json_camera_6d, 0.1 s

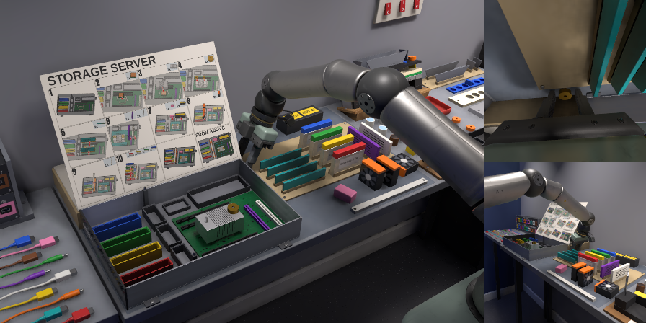R 1 3 1413, -38 86 34, 53 50 -68, 38. Camera 825, 4 -82 -57
{"arm": {"position": [0.001, 0.003, 1.413], "rotation": [0.757, 0.082, 0.648, 0.529, 0.505, -0.682], "gripper": 0.038}}

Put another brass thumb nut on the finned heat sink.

{"arm": {"position": [0.001, 0.003, 1.413], "rotation": [0.757, 0.082, 0.648, 0.529, 0.504, -0.683], "gripper": 0.000}}
